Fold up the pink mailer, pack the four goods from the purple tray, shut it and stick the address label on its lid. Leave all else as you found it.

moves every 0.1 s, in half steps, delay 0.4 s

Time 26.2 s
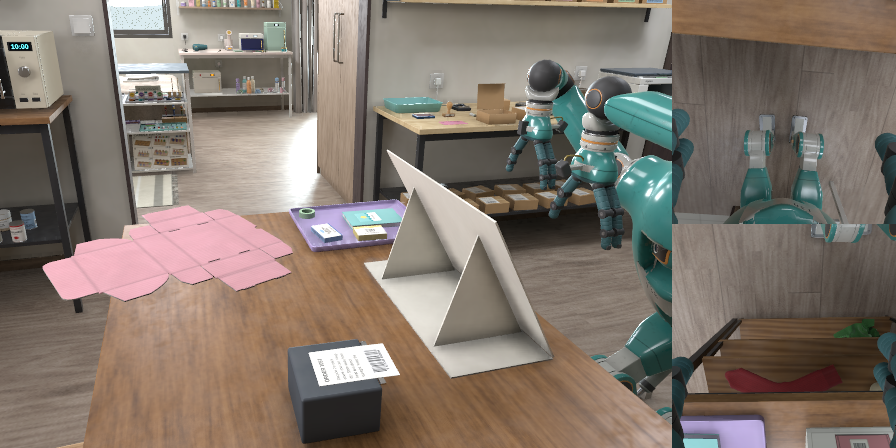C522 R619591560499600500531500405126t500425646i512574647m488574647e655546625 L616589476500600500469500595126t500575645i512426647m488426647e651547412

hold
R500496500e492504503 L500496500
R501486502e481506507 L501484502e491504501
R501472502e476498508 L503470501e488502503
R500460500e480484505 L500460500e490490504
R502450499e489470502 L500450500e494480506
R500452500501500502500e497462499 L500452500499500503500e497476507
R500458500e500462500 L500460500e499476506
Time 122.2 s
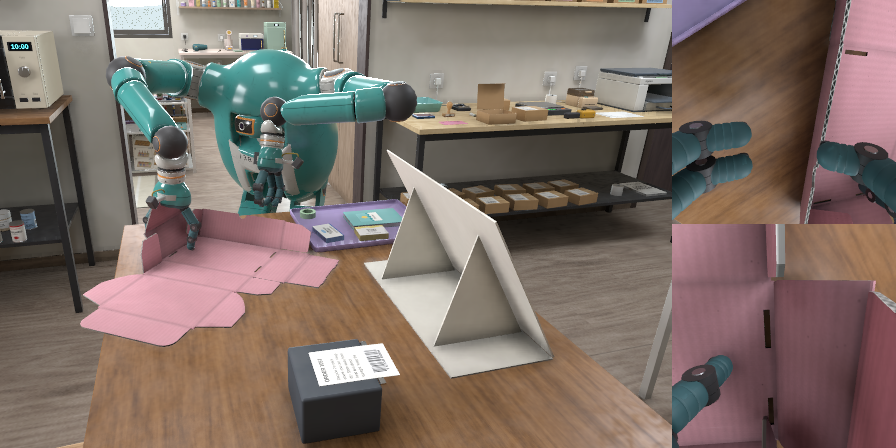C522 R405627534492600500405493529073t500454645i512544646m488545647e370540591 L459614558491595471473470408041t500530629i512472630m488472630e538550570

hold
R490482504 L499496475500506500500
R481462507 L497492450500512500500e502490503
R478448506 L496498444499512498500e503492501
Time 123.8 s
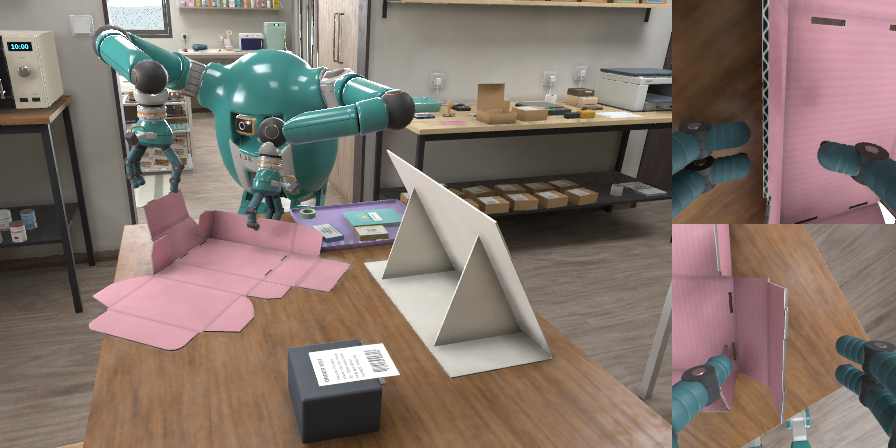C522 R398591537494600499404494529074t500454645i512544646m488545647e361521599 L458623542489595471465469412041t500530629i512471630m488471630e538555570

hold
R500500500 L498498501
hold
L498498501
hold
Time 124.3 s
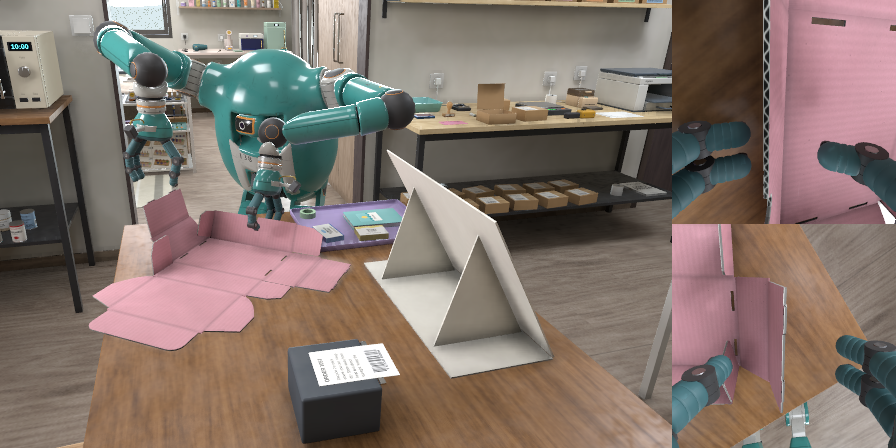C522 R398589537494600499404494529074t500454645i512544646m488545647e362520600 L458623542489595471465468412041t500530629i512471630m488471630e538555570

hold
hold
L497502502t500493500i500505500m500505500
L496502505500498500500
hold
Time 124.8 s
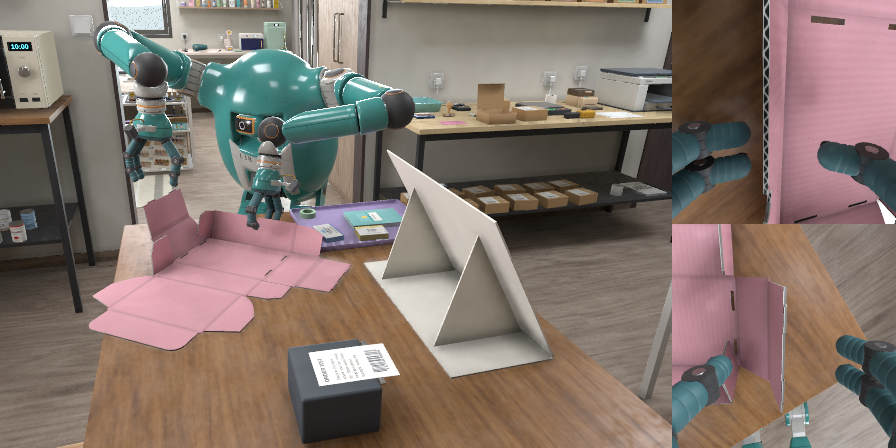C522 R398589537494600499404494529074t500454645i512544646m488545647e362520600 L458623543488595471465468412041t500530629i512471630m488471630e537554570

L499500503i500505500m500505500
Li500505500m500505500
Lt500499500i500505500
Lt500498500i500505500m500505500
Lt500497500i500505500m500505500
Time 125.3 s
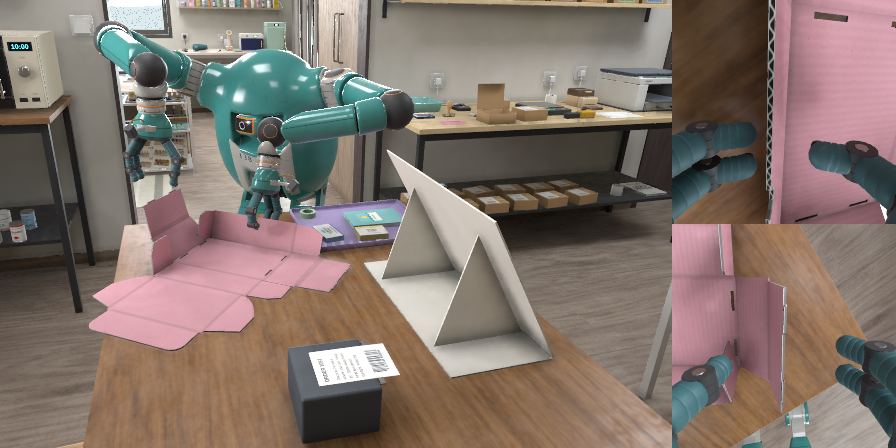C522 R398589537494600499404494529074t500454645i512544646m488545647e362520600 L457623543489595470466468412031t500524629i512476630m488476630e537555569

Lt500496500i500505500
Lt500496500i500505500m500505500
Lt500496500i500505500m500505500
Lt500496500i500505500
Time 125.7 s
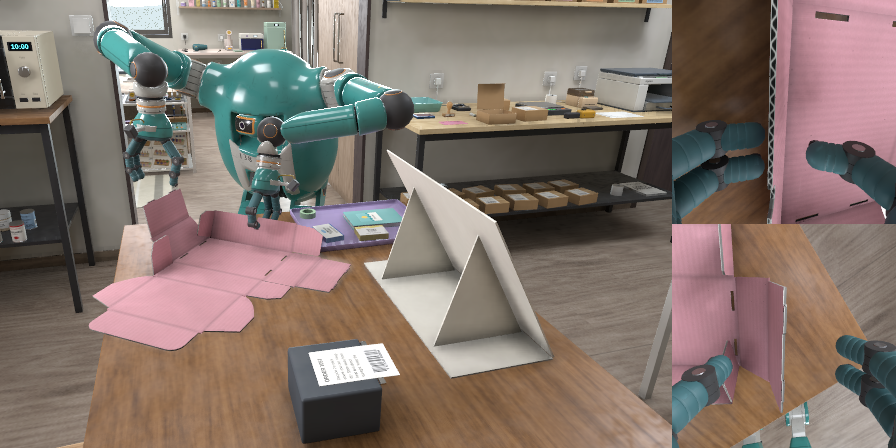C522 R398589537494600499404494529074t500454645i512544646m488545647e362520600 L457623543489595470466468412024t500522629i512481630m488481630e537555569

Lt500496500i500505500m500505500
Lt500496500i500505500m500505500
Lt500496500i500505500m500505500
Lt500496500i500505500m500505500
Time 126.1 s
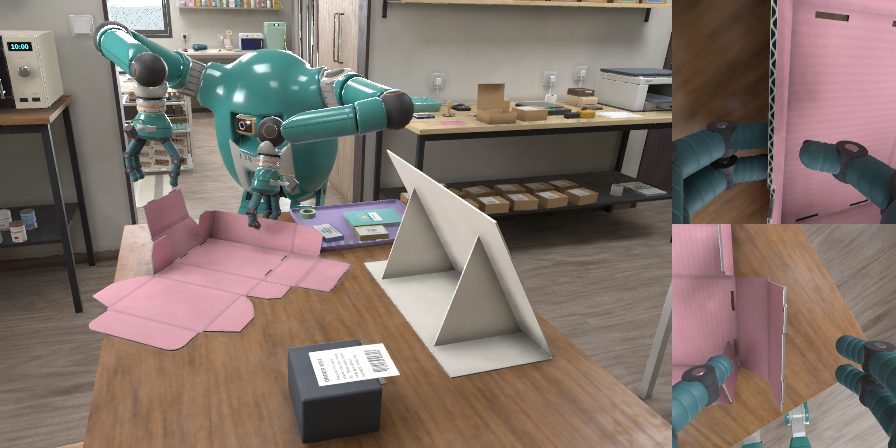C522 R398589537494600499404494529074t500454645i512544646m488545647e362520600 L457623543489595470466468412014t500518629i512486630m488486630e537555569

Lt500496500i500504500m500505500
Lt500495500
Lt500498498i500502498m500501498
Lt500495496i500505497m500504497
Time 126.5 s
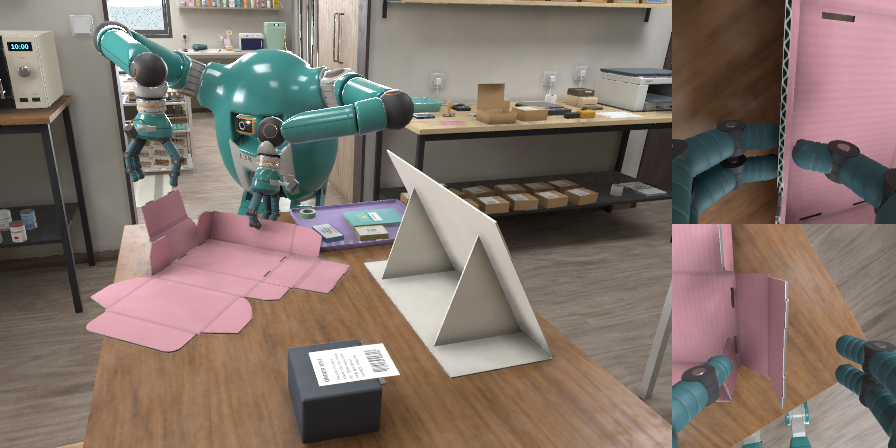C522 R398589537494600499404494529074t500454645i512544646m488545647e362520600 L457623543489595470466468412005t500513630i512492631m488491631e537555569

Lt500493494i500507495m500506495
hold
Lt500492495i500508496m500507496
hold
R498500501 Lm500507497
R492500503 L494500501
R484502505 L486500504
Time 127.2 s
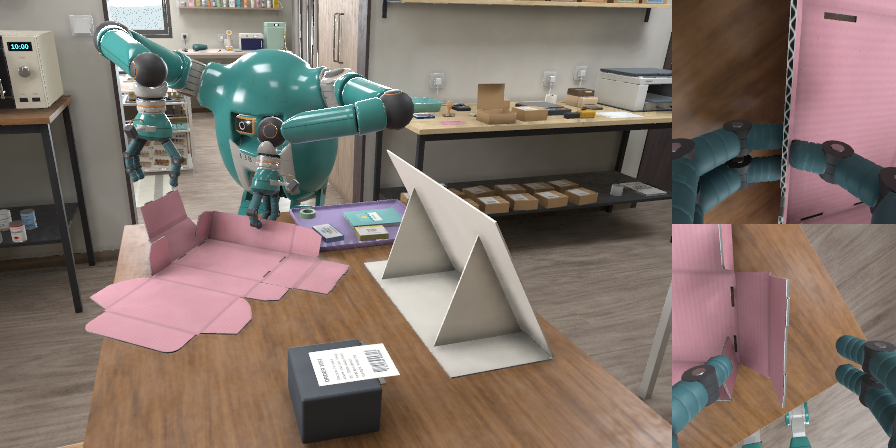C522 R398589537494600499404494529074t500454645i512544646m488545647e362520600 L457623543489595470466468412000t500510629i512495630m488494630e537555569

R478504506501502497500 L478500506
R472506508 L474500507
R468506508 L469500507
R464506510499502498500 L469500510
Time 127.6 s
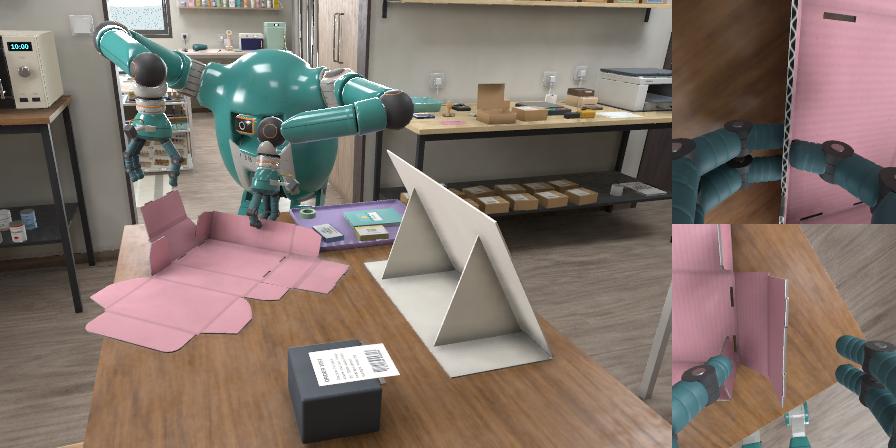C522 R397589537494600499404494529074t500454645i512544646m488545647e361520600 L457623543489595470466468412000t500510629i512495631m488495630e536555569

R462506514 L466500514e468498489
R461508517501502497500 L463500516501498502500
R459508518 L462500519
R458508519501500497500 L463500520500498500500
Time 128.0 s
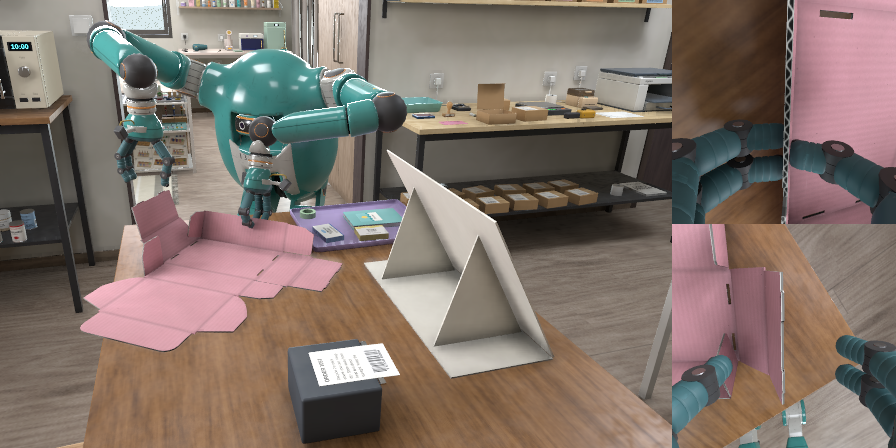C522 R391591539495600500405495530074t500454645i512544646m488545647e356520602 L451623545489595470466468412000t500510629i512495631m488495630e531556567

R459508521 L463500523
R460508522501500497500 L461500529500496500500
R461508524501498497500e468496529 L465500531500496500500
R464508525 L465500531500496500500
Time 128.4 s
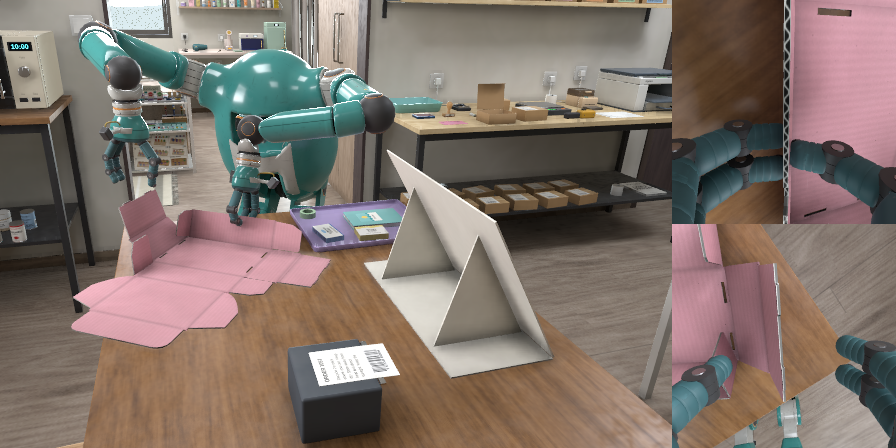C522 R383592542497600500405497531074t500454645i512544646m488545647e348521606 L443623548488595471467468411000t500510629i512495631m488495630e524557565

R465506524499498498500 L468500532500496500500
R467508523501496497500 L469500533500494500500
R470506521501496497500 L472500531500494500500
R474506519 L475500527502496499500
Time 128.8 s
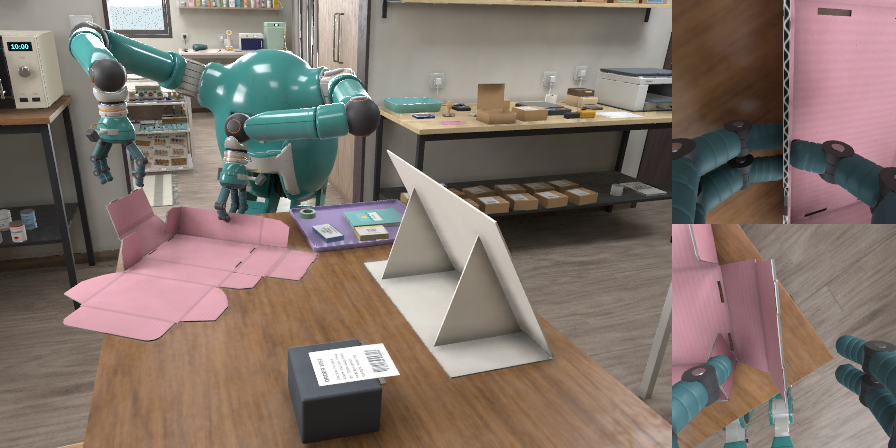C522 R374594548499600500405499530074t500454645i512544646m488545647e341521612 L435623554490595470469468410000t500510629i512495631m488495630e515558564

R479504515500498500500 L480500524502496499500
R482504513500496500500 L482500520501496502500e477496500
R488502507 L490500514
L498500504500500500500
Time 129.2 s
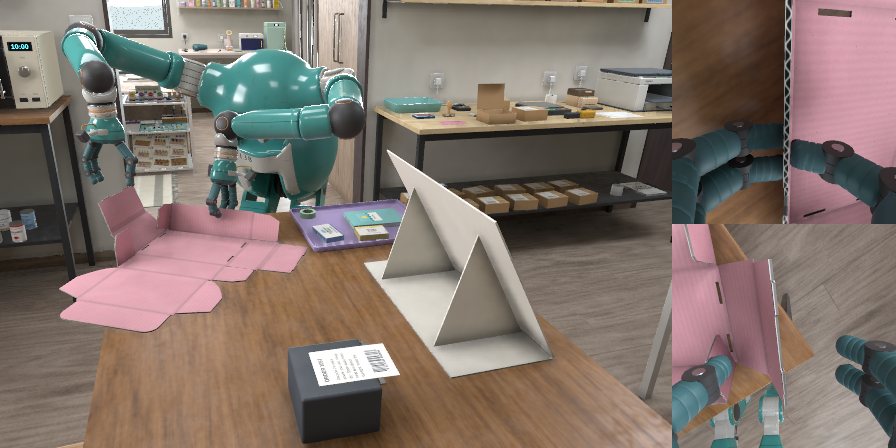C522 R367596553501600500404501528074t500454645i512544646m488545647e335522618 L428623561491595469473468409000t500510629i512495631m488495630e507560563

hold
L500500500
R503500501
R532498487 L496500498500502500500
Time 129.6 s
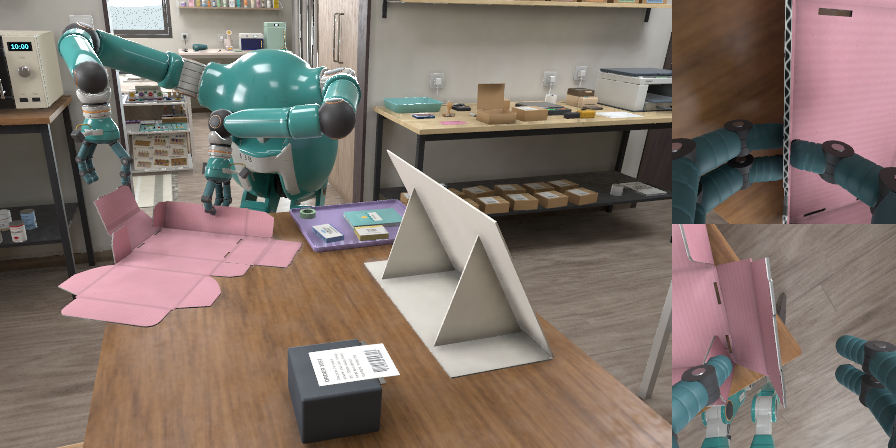C522 R363596555501600500403501526074t500454645i512544646m488545647e332522621 L425623565491595469476468408000t500510629i512495631m488495630e502559563

R568494470 L492500495500504500500
R588494460501500502500e560492442 L492500495500504500500
R591496460502502503500e569492441 L492500495500504500500
R585518466e562508445 L493500497
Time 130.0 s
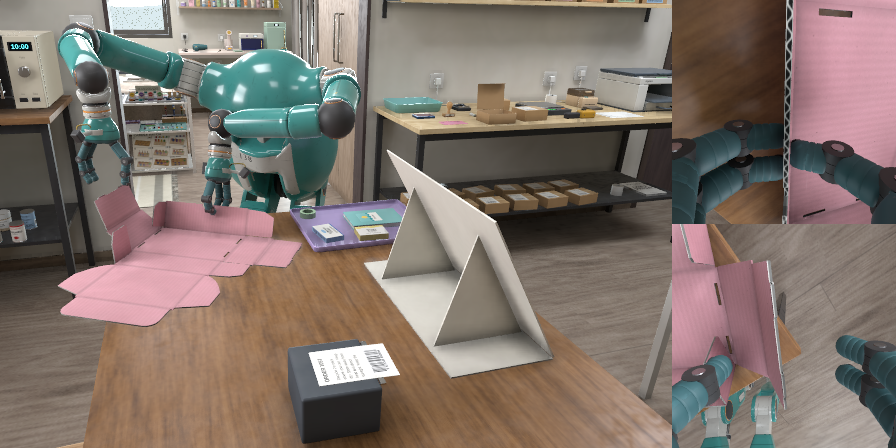C522 R364596555501600500404501526074t500454645i512544646m488545647e332522621 L425623565492595469476468408000t500510629i512495631m488495630e501559563

R576546472e556522449
R565572479
R554586485
R540588489
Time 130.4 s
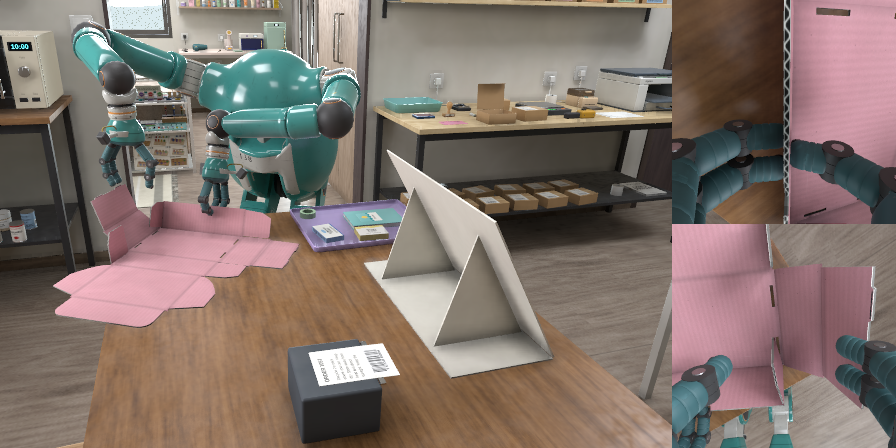C522 R383596547499600501404499527074t500454645i512544646m488545647e343521610 L423623564491595469474468409000t500510629i512495631m488496630e500559563

R528586492
R514578496
R504570500
R500554500e510526489
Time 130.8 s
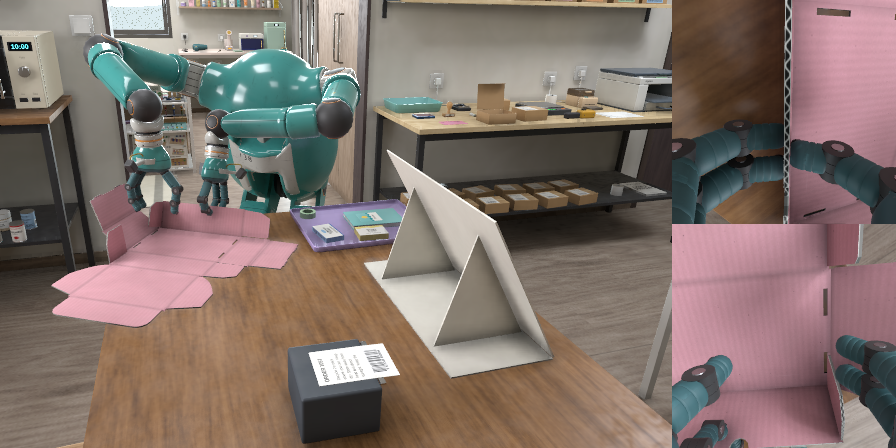C522 R396612542499600501404499527074t500454645i512544646m488545647e354528600 L423623564491595469473468409000t500510629i512495631m488496630e500559563

R500540500
R500522500
Rm500499501
Ri500499501m500498501
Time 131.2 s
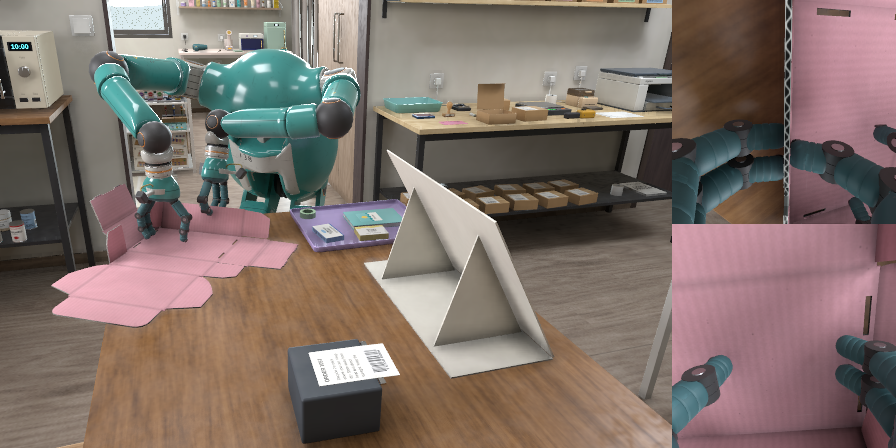C522 R399628542499600501404499527074t500454645i512544646m488545647e358538596 L423623564491595469473468409000t500510629i512495631m488496630e500559563

hold
Rm500497501
hold
R498520501 Lt500493496i500507496m500505497
Ri500499501m500496501 L500498496t500497499i500503499m500502499
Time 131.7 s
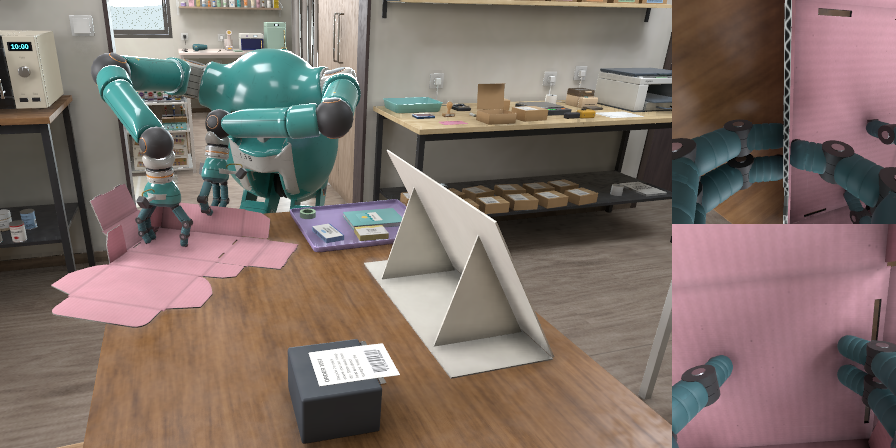C522 R399630542498600500404498527075t500454645i512545646m488546646e359539595 L423623564491595469473468409000t500510629i512495631m488495630e500559563

L501496494502498499500t500501500i500499500m500499500
L501490494500496500500t500502500i500498500m500498500
L504482495500496500500t500503499i500497499m500497499
Rm500495502 L508468497500496500500t500504499i500496499m500496499
Ri500499502 L511456503t500510500i500487499m500487499
Rt500499501 L527452502t500517500i500479499m500477499
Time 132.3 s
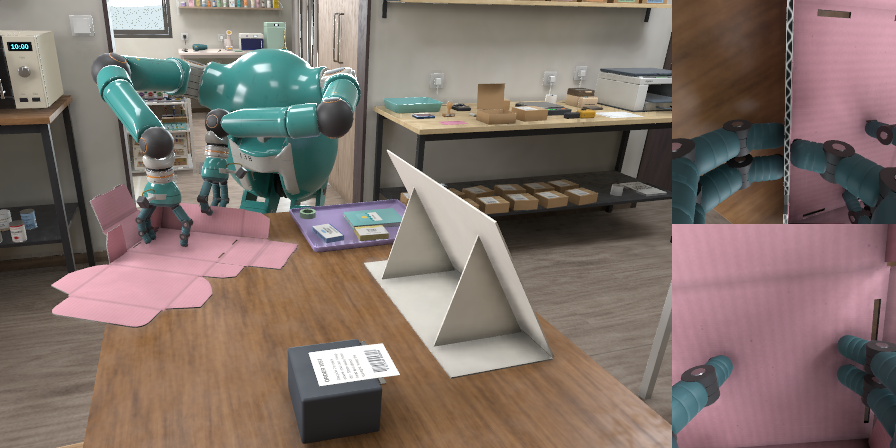C522 R399630542498600500404498527075t500454645i512545646m488546646e359539595 L423622564491595470474469409001t500512630i512494632m488494631e500559563

Ri500499501 L549458496t500515501i500481500m500480500
Ri500499501m500495501 L572472486t500509501i500488501m500488501
Rm500497500 L589488480
Rt500503500i500498500 L593506494i500499500
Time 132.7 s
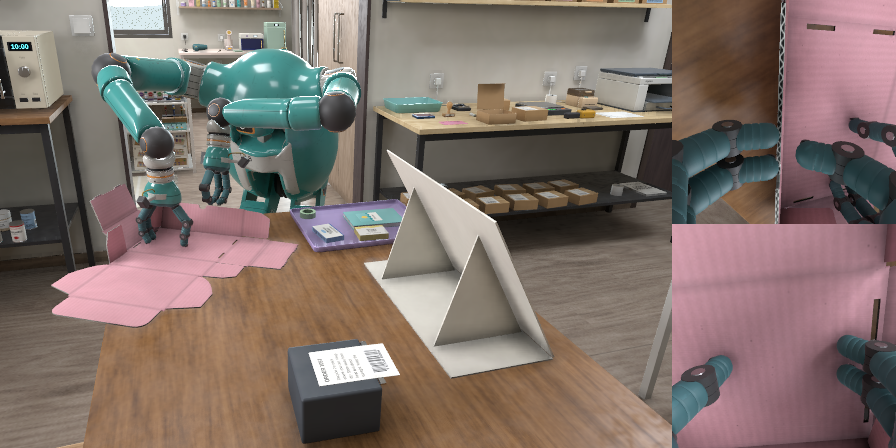C522 R399630542498600500404498527075t500454645i512545647m488546647e359539595 L425616564492595469476468408010t500516629i512489630m488489630e502556563

Rt500507499i500495499m500495499 L590524517t500500499e585500520
Rt500511499i500492499m500492499 L580538538e575506519
Rt500509500i500492500m500492500 L569548547
Rt500506500i500494500m500494500 L547564530
